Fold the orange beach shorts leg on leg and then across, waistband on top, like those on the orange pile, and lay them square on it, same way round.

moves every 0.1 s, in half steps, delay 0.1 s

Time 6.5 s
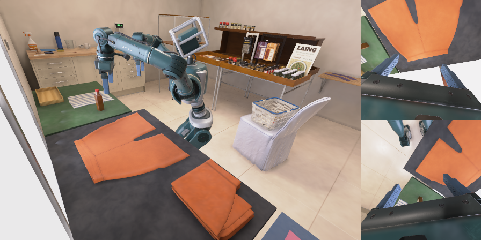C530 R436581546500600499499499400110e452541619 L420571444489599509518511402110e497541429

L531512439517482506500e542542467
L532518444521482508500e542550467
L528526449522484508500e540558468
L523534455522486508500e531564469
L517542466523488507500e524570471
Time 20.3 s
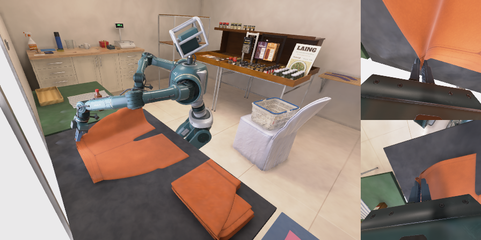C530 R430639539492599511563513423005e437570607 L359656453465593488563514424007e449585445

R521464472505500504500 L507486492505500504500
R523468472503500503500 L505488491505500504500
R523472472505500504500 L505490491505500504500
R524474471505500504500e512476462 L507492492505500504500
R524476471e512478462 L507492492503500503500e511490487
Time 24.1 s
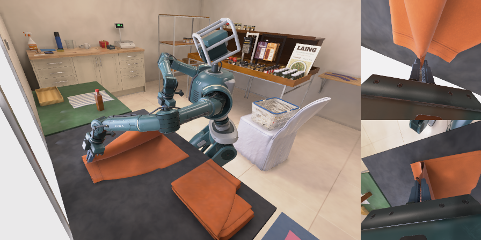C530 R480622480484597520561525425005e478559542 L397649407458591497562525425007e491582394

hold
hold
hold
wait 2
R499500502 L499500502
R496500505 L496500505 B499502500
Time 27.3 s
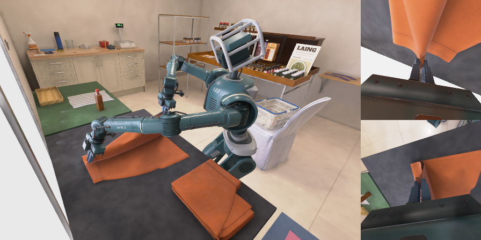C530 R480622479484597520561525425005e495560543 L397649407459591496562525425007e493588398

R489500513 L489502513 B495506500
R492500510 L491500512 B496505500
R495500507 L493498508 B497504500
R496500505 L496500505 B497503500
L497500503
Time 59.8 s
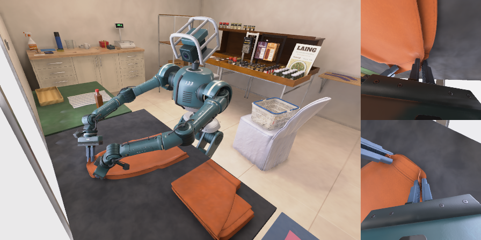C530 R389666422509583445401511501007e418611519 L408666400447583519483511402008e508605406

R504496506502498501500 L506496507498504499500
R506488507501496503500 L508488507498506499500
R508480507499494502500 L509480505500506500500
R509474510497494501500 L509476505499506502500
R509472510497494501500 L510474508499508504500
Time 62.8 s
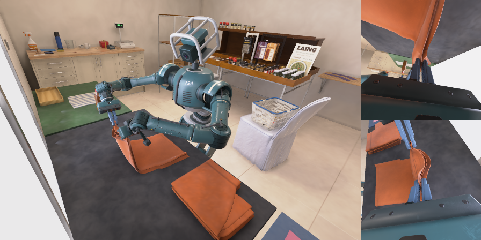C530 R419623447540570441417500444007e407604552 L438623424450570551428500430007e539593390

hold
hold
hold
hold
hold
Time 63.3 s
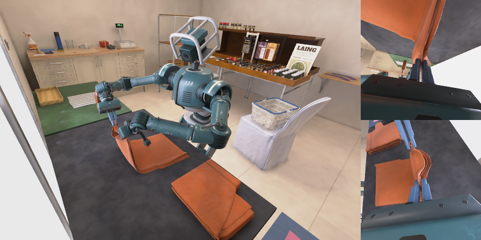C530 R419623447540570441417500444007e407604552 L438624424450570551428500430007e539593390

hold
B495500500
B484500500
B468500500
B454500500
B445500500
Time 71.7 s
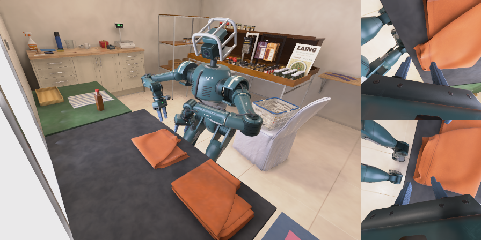C530 R477645502526593474456487411049e439607586 L505645470480593530404488474049e580594415

R466486459513514500500e496480449 L466488455497484486503
R463488456513516500500 L462488454497484486500
R462492454513516500500 L460490453498484489500
R462494454513514500500 L460492453498486489500
R463496456511514500503 L460494453498486489500
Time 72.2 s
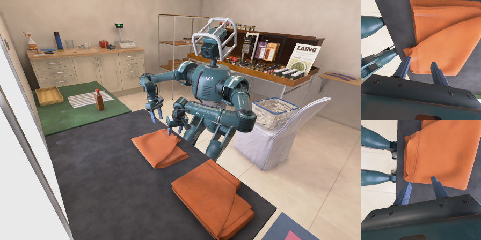C530 R469642491523596482444498417052e439603573 L496641458487596526408498461052e572590415

R464498459511514500500 L462498458500488489500
R467500462509512499500 L465500461499488491503
R469502463509512499500 L467504462499488491500
R468506465509512499500 L467506462499488491500
R467508464508510501500 L467510462499490491500
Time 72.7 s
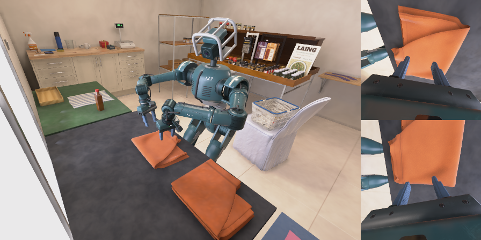C530 R460641480523597489435507424055e440600560 L486641447494597525413507450055e563590418

R467510464506510500500 L467512462498490493500
R467512462507510498500 L467514464498490493500e462498516
R467516462507510498500 L465514463498490493500e459498519
R465518461506510500500 L465516463500490494500e458502521
R465522463506508500500 L467522464500492494500e455508524
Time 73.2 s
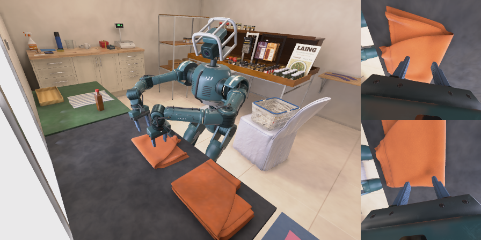C530 R451644471524597494428513432055e445599548 L477644437499597524419513443055e552590422

R465522463507508498500 L465524463500492494500e451506528
R468522465505508498500 L466524466500492494500
R479514477 L478514479
hold
hold
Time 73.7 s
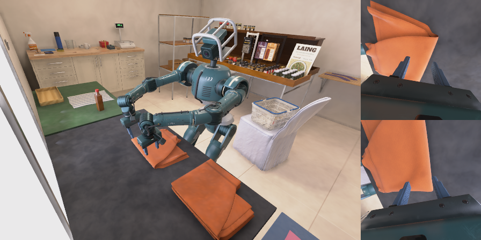C530 R443650462525597498424518437055e452598535 L469650428503597525424518437055e541592429

hold
hold
hold
R500506500 L501506498
R500514500 L501514498
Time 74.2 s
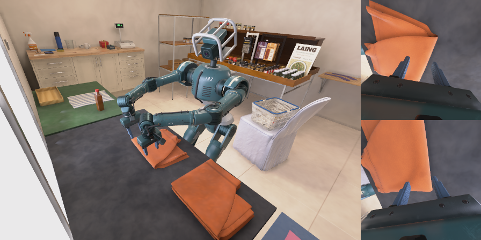C530 R443650462525597497424517437055e452598535 L469650428502597524424518437055e541592429

R499520497 L498520499
R499524497 L498522499
R498526499 L498524499
R498526499500500500497 L498526499500500500497
R499528497 L498528499
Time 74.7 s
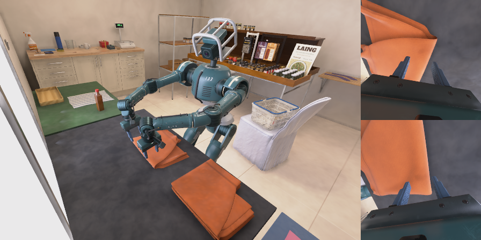C530 R442655462525597497424518437055e453600535 L468655428503597524424518437055e540594430

R501528498 L499528497
R500526500 L501526498
R498522499499502502500 L500524500
R498520499 L498520499
R499516497 L498516499
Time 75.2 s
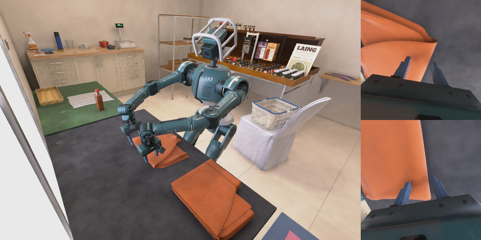C530 R442662461524597497424517438052e454603534 L468662428503597525424518437052e539598431

R498510499
hold
L500500500
hold
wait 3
R499498497
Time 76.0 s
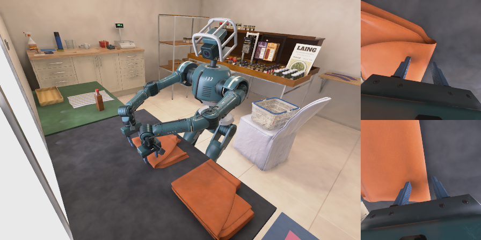C530 R442664461524597497424517438052e455604533 L468664427502597524424518437052e539599431

hold
hold
hold
R500502500 L500502500
R500506500 L500504500
R502508501 L500506500
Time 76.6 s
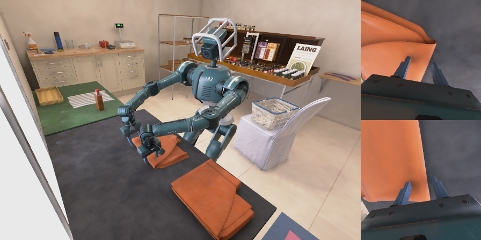C530 R442664461524597497424517438052e455604533 L468664428502597524424518437052e539599431

R502508501 L500506500
R500506500 L500508500
R498508499 L500508500
R500508500 L500506500
R500508500 L500506500
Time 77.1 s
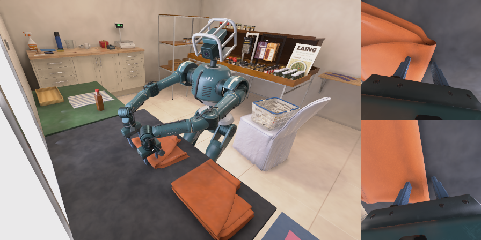C530 R442666461524597497424517438052e456605532 L468666428503597524424518438052e538600432

R500506500 L500506500
R500508500 L500508500
hold
L500508500500500500500
hold
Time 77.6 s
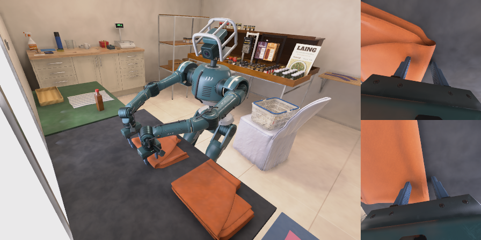C530 R442666461524597497423517438052e456605532 L468666428502597524424517437052e538601432

hold
R502508501503500499496 L502508501500500500496
R505508504 L503508503
R506508507501500498496 L507506505503500499496
R508508507 L508506507
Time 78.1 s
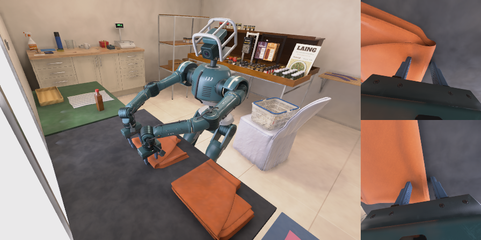C530 R442666461523597497423517438046e456605532 L468667428501597523424516437046e539600431

R508506507501500498496 L508506507501500498496
R510506508 L510506508
R508506507501500498496 L511506506501500498496
R508506507 L508506507
R508506507502500501496 L508506507501500498496
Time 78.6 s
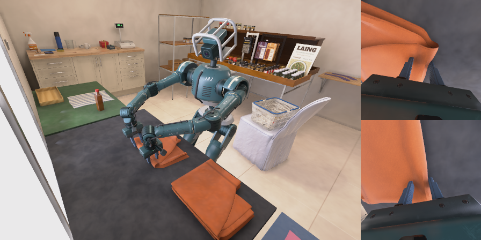C530 R444667463524597497424517438038e454606535 L470667429502597524424517437038e541601430

R508506507 L509506505
R506508507500500500496 L509506505500500500496
R506508507 L509508505
R505508504500500500496 L507508505501500498496
R503508503
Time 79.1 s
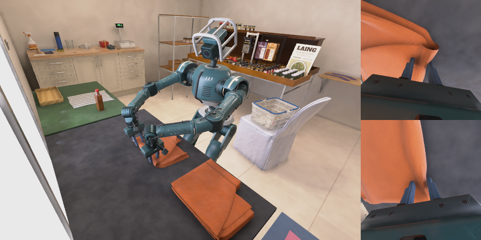C530 R445666464524597497424517438028e453606537 L471667430502597524424516437029e543601428

R501508503501500498496 L502508501501500498496
hold
R499508502500500500496 L504508501500500500496
hold
R497508501502500501496 L502508501501500498496
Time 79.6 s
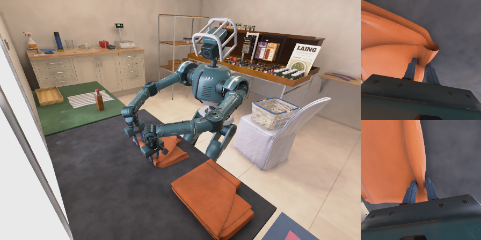C530 R446666464524597497424517438024e452607538 L471666431502597524424517437024e543601428

hold
R497506501500500500496 L502508501501500498496
L504508500500500500500
R497508501499500502496 L504508500500500500496
hold
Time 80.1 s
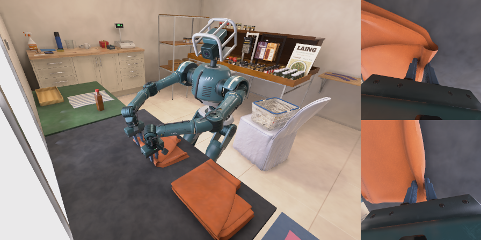C530 R446666464525597497424518437019e452606538 L471666431501597524424517437018e543601428

R497508501502500501496 L502510501501500498496
hold
R497506501500500500496 L504508500501500498496
hold
R497508501499500502505
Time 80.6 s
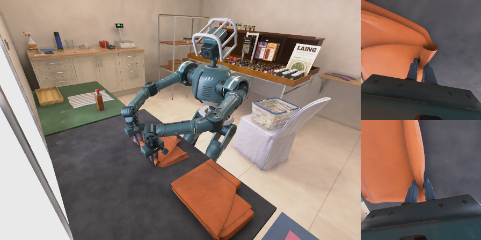C530 R446666464525597497424518437017e452606537 L471666431501597524424517437015e543601428

L504510500499500497496
hold
L502510501501502498505
hold
R497506501 L504510500501500498505
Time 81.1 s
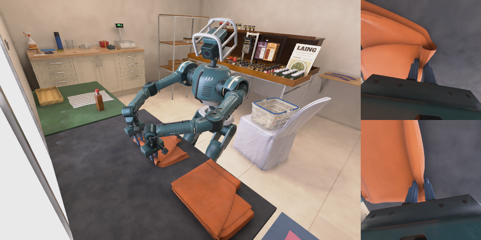C530 R446666464524597497424517437016e452606538 L471666431502597524424517437013e543600428

hold
hold
L503510499
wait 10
R497500501 L506504502498500499500
R500492504 L507496503497500501500
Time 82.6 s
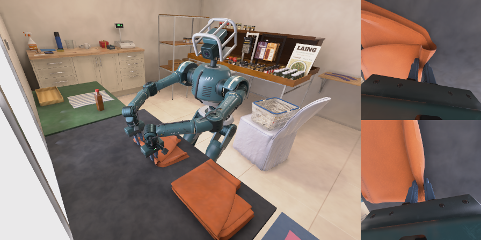C530 R446666464524597497424517437016e452606538 L471665431502597525424517437012e543600428

R502486505499502502505 L507488503497500501505
R504480506499502504500 L509482504497500501500
R505476508499500504500 L511478506
R507474509 L511476506497500501505
R509472510497500501500 L510474508497500501500
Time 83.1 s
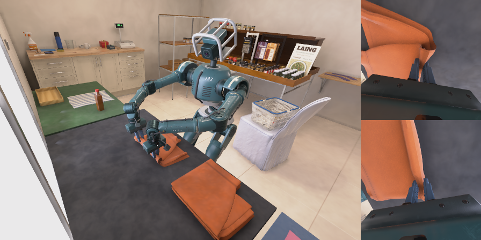C530 R447661466522598496423515437015e450605541 L473661432500597523424515437010e547599426

R509470510497500503500 L512470509497500501500
R511468511497500503505 L515468510497502501500
R514466514 L517466511497500503500
R517466517499500502500 L520466514
R521464519499500504500 L522464517497500503500e526478486
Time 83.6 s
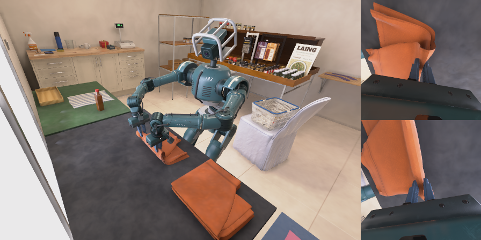C530 R451653468520598494423512437014e446602546 L477653435498598520423511437010e552595422

R524460522499500504500 L526462521e526472486
R527458525497500503500 L530460522497500501500e528478487
R529458526 L531460525499500502500e533482487
R531458527499500502500 L533458525499500504500
R532458529499500502500 L535458526497500503500
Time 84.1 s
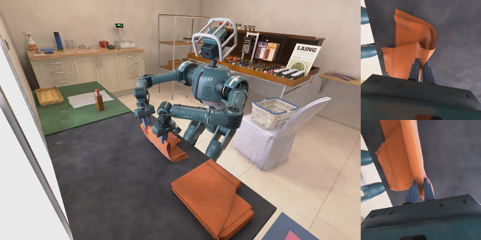C530 R458642474517598492423508437014e443599553 L484642441495598518423508437010e560589419

R534456530497500503500 L535456526
R533456532 L534458528497500501500
R532458529499500502500 L534458528
R532460529499500502500 L535460526497500501500
R534460530499500504500 L537462527497500501500
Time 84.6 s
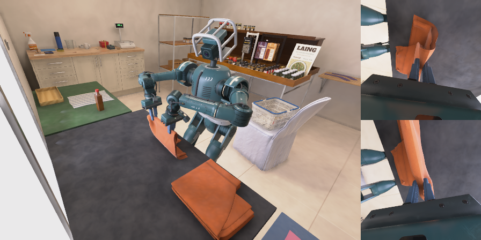C530 R466631481514598489423504437014e440595558 L493631449493598516423504436010e567584416

R535460532499500504500 L536462529497500503500
R535462532 L538462529
R534464530499500502500 L537462527497500501500
R532464529499500502500 L535462526
R528462528 L533462525e518478498
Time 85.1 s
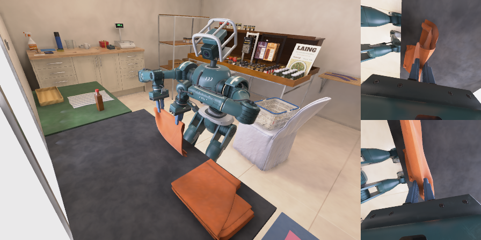C530 R476621489512599487423501437014e439591561 L502621456490599513423501437010e573580415

R527462525500500500500 L530464522500500500500e517474500
R524462522 L527464519e513480500
R522464521 L525464518498500499500e508484501
R519464518e500466504 L522462517e506480502
R517466517e502454507 L520464514
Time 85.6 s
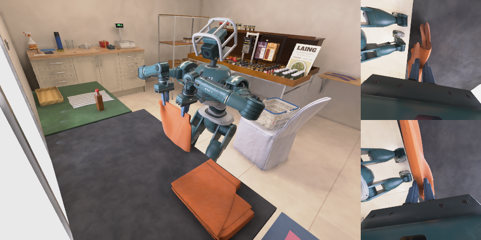C530 R482613494511598487423500437014e439585561 L509613461489599513423500436010e577575415

R515464516 L519464512
R514466514 L517466511
R512468513 L515466510
R510470512 L515470510
R510472512 L514470509
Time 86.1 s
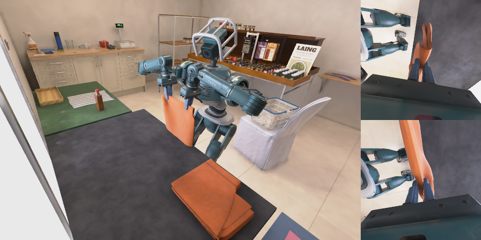C530 R487604498512598487423501437014e439577562 L514603465489599513423500436010e578571416

R509474510 L512472507
R507476509e504478501 L509474505
R503478508e504472506 L509478505
R502486505 L506486502
hold
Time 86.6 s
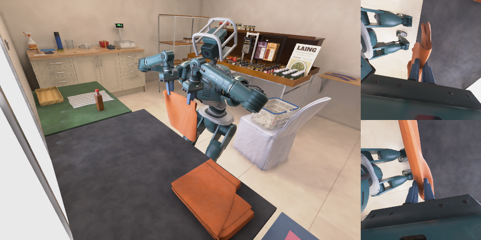C530 R489597500511598487423500437014e440572563 L516597468489599513423500436010e578567417

hold
hold
hold
hold
hold
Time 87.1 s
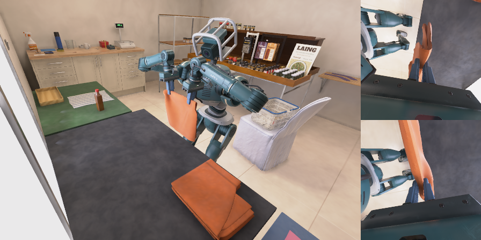C530 R489597500512598487423500437014e440571563 L516597468489599513423500436010e578567417

hold
hold
hold
B501501500
B501503500
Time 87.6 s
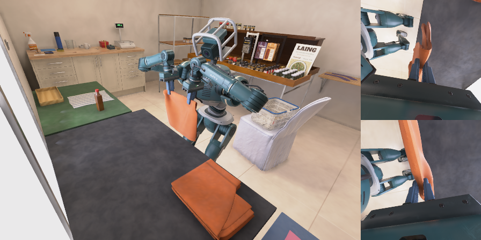C530 R489597500512598487423500437014e440571563 L516597468489599513423500436010e578567417

B500506500
B500510500
B500513500
B501516500
B501519500
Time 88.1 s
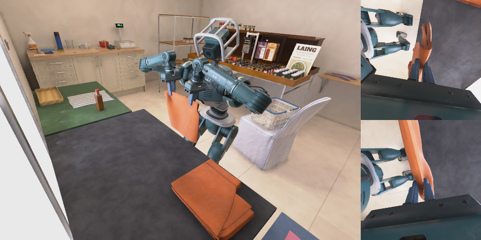C530 R492597496512598487423500437014e443571559 L519597464489599513423500436010e580567414

B501522500
B500525500
B501527500
B501529500
B501531501
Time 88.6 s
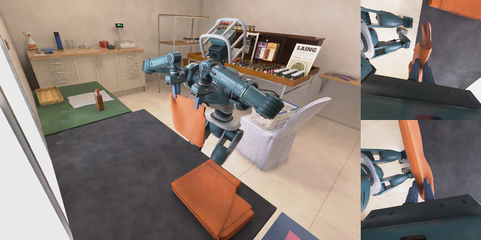C530 R500597486512598487423500437014e450571550 L527597454489599513423500436010e587567404

B501534501
B501536500
B501537500
B501537500
B502539500
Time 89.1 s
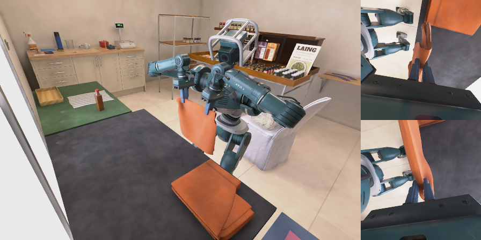C530 R511597471512598487423501436014e461571535 L538597439489599513423500436010e599567390

B502540500
B501541500
B501540500
B501540500
B501539501
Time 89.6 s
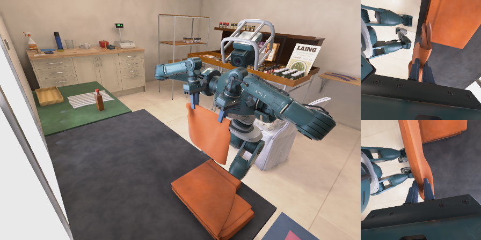C530 R524597454512598487423500436014e474571518 L551597422489599513423500436010e611567373

B501539501
B502538500
B502538500
B501536500
B501534500
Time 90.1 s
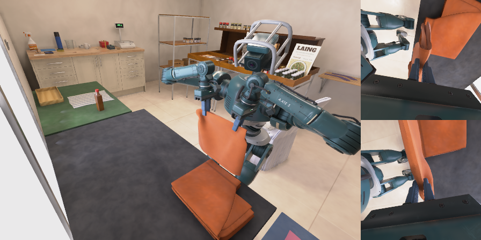C530 R536597437512598487423501436014e486571502 L563597405489599513423500436010e624567356

B501532500
B501531500
B501529500
B501526500
B501523501
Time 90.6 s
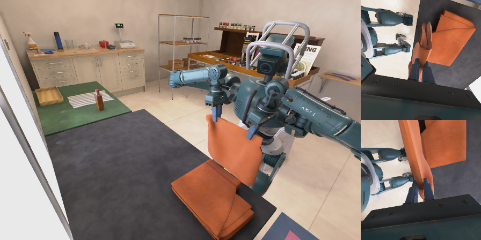C530 R546597424512598487423500436014e496571488 L574597392489599513423500436010e634567343

B501520501
B500517500
B500515500
B500512500
B501508500
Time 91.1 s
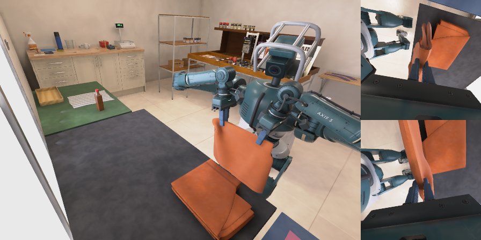C530 R552597416512598487423500436014e503571480 L580597384489599513423500436010e641567335

B500505500
hold
hold
hold
hold
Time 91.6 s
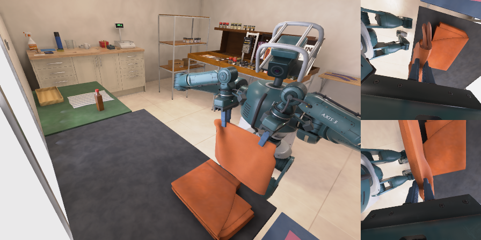C530 R553597415512598487423500436014e504571478 L581597383489599513423500436010e643567333

hold
R500500500500500500500 L500500500500500500500
R500500500 L500500500
hold
hold
hold
